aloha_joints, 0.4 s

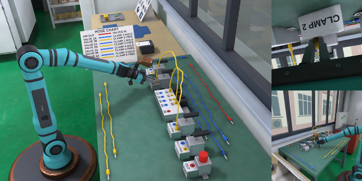R joints -47 -3 122 -90 22 102, 601 450 61, 83 33 -44, -37 93 0, 11. Base. Camera 1058 -992 1001, -32 77 -55, 94 34 -7
[-0.815, -0.057, 2.128, -1.577, 0.389, 1.784, 0.10, 0.000, 0.000, 0.000]

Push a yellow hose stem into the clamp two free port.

[-0.814, -0.056, 2.128, -1.575, 0.389, 1.782, 0.21, 0.000, 0.000, 0.000]
